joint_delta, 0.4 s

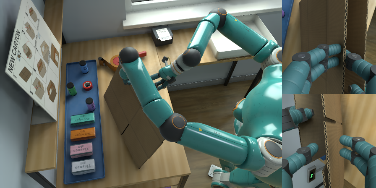R joints 122 48 -74 109 65 -71 -126, 563 50 286, 63 31 -71, -51 -53 -68, 34, tips 0 -26 146, 12 25 147, -12 25 146. L joints 125 44 -77 57 -72 85 -91, 651 59 293, 14 -26 -95, -70 -71 9, 0, tips 0 25 144, 12 11 141, -12 10 141. Torso joints 409. Base. Camera 322 666 1144, 25 -53 -81, -92 -40 -2

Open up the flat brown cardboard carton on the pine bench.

R492492494493487507502494t500505500i500495500m500496500 L500500500499500500500500t500480492i500509494m500513490 B500500500
